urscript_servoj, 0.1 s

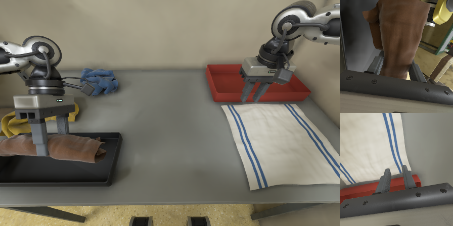R joints 109 52 -111 101 -80 82 -133, 452 -250 111, 0 0 -100, 0 100 0, 28. L joints 100 59 -109 107 -58 106 -41, 290 275 106, -65 -1 -76, -76 -2 65, 54. Torso joints 347. Base. Head 0 49. Camera 118 0 417, 66 0 -75, 0 -100 0
servoj([1.8961, 0.9017, -1.9369, 1.7656, -1.3964, 1.4281, -2.3287]) # right
rq_move(191) # right
servoj([1.7446, 1.0353, -1.9085, 1.8684, -1.0194, 1.8516, -0.7133]) # left
rq_move(131) # left
set_torso([0.347])
set_base([0.000, 0.000, 0.0000])
set_head([-0.0011, 0.8497])

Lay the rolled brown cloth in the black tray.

servoj([1.7186, 1.0657, -1.9256, 1.8678, -1.0391, 1.8648, -0.7429]) # left
rq_move(151) # left
set_head([-0.0011, 0.8526])
